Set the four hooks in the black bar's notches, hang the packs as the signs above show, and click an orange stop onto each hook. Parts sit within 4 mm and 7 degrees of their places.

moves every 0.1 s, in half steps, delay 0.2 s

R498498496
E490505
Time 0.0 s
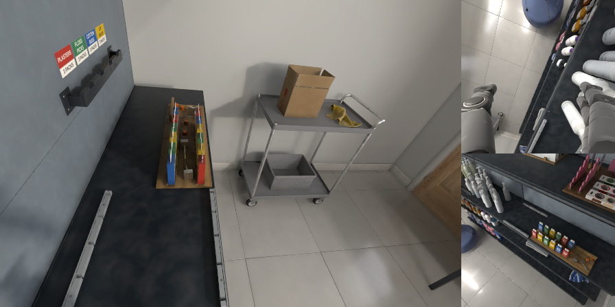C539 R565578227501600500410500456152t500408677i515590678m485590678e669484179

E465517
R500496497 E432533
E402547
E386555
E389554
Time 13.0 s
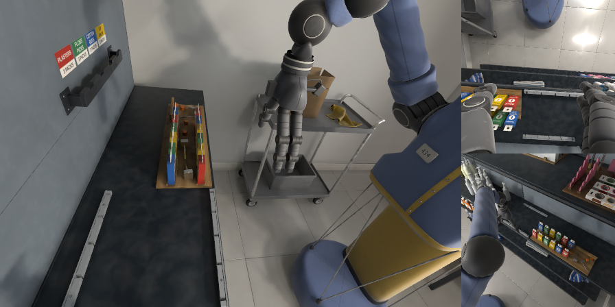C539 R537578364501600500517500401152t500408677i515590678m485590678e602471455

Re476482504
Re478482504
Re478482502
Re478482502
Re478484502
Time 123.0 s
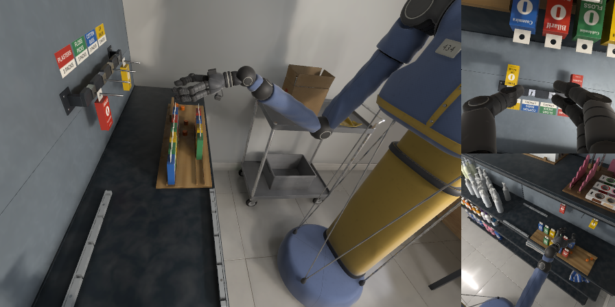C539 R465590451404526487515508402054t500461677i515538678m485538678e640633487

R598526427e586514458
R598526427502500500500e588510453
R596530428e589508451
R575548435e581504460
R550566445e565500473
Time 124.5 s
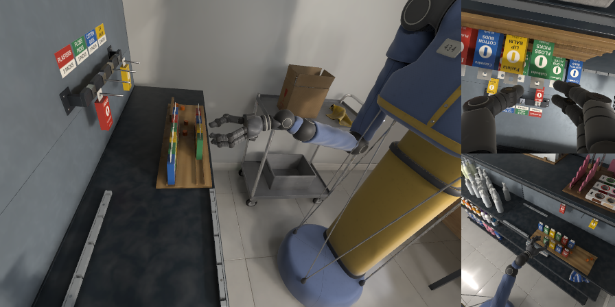C539 R501613421404526488515510402054t500461677i515538678m485538678e678638471

R502498500
hold
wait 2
R477504496
R452510492
R450512492
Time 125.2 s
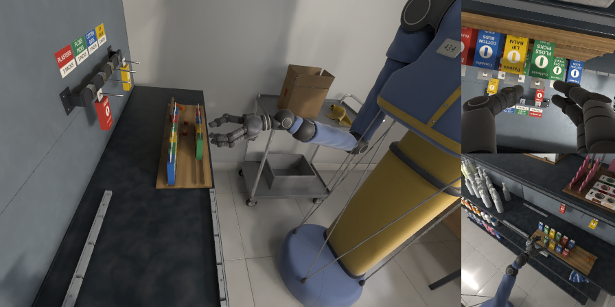C539 R501613421404526488515510402054t500461677i515538678m485538678e678638471

R466514493
R481508495
R493504495
R499500496
hold
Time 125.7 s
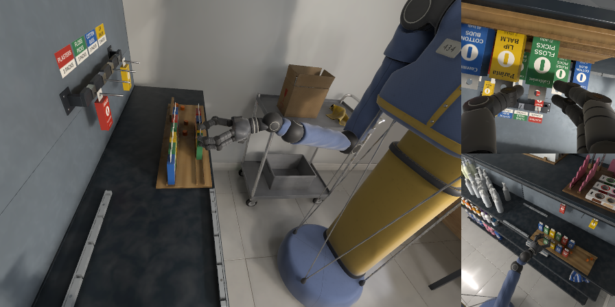C539 R490617420404526488515511402054t500461677i515538678m485538678e668638470

hold
R502498500t500504500i500496501m500495500
Rt500512500i500489501m500487500
Rt500512500i500488500
Rt500512500i500487500m500487500
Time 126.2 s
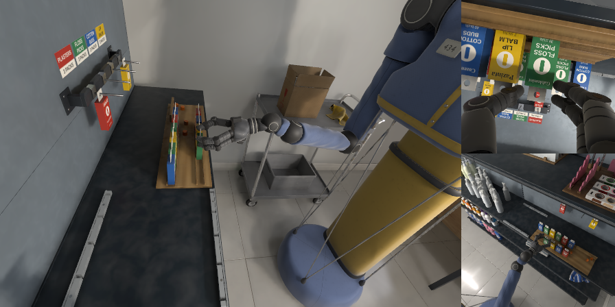C539 R489617419404526488515511402051t500463677i515537678m485536678e668638470

Rt500501499i500498499m500500499
Rt500503498i500495498m500501499
R502494498t500504497i500494497m500501498
R502476498t500505498m500499499e494500489
R502454498t500507499i500492499m500497500
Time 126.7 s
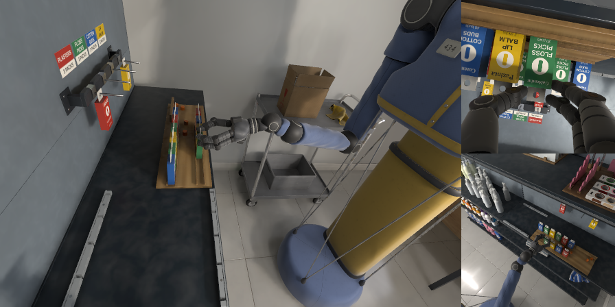C539 R489617419404526488515510402037t500470677i515532679m485526678e668638470

R498424498t500506499i500492498m500498500
R488400502
R471394507498502500500
R451402512e413488478
R428422518498500500500e405484487
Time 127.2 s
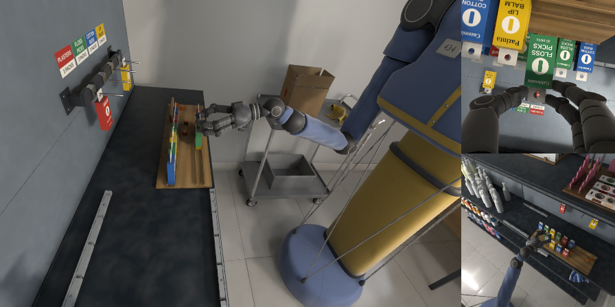C539 R487600420404526488515510402034t500471676i515532678m485523677e662638467

R410444523e398480498
R401460524498500500500e401476502
R397470525e405472501
R397476525498500500500e409470501
R398480521498500500500e411468498
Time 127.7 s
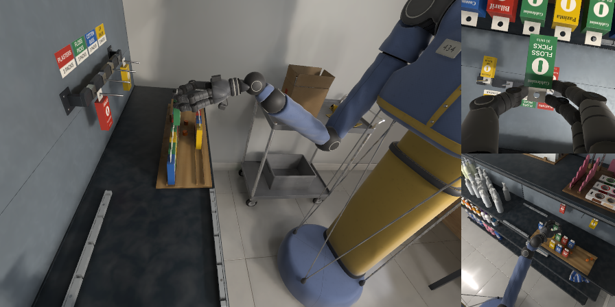C539 R464584426404526488515508401034t500471676i515532678m485523677e637633464

R402486508498500500500e416466491
R411490498498500500500e423466488
R436494494e444472491
R463494496
R487496496
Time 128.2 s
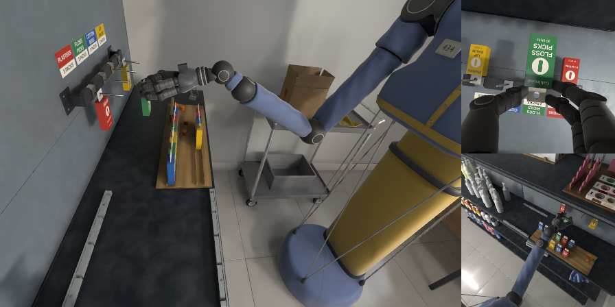C539 R437580429404526488514507401034t500471676i515532678m485523677e614625462

R499498496
hold
R502498498
hold
hold
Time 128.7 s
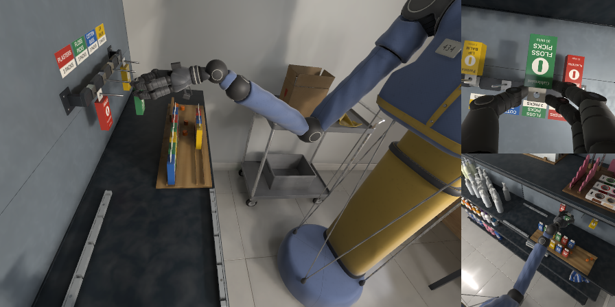C539 R433580428404526488514507401034t500471676i515532678m485523677e610622462

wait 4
R504496497
hold
hold
R489496496
R472496492500498500500
R468496491
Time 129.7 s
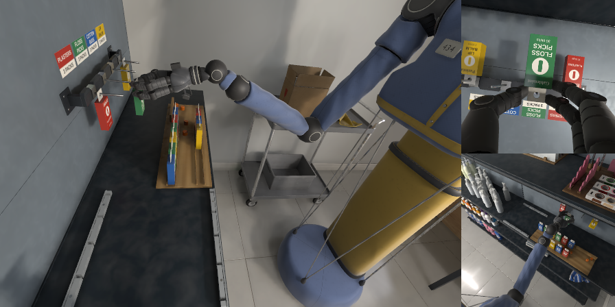C539 R433581428404526488514507401034t500471676i515532678m485523677e610622462

R473496494
R468496493e470482489
R460492492e461476486
R456494489e458472489
R456496489e458472493
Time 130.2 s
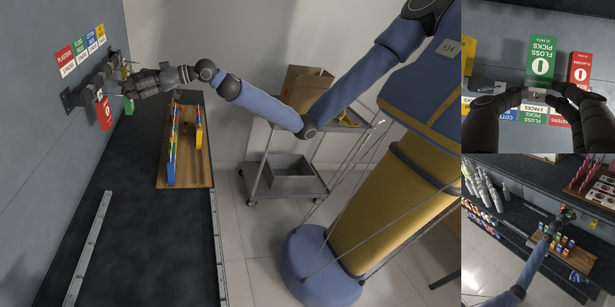C539 R423580426404526487515507401034t500471676i515532678m485523677e603619460

R464496492e466476493
R477496496
R491496497
R500496498
hold
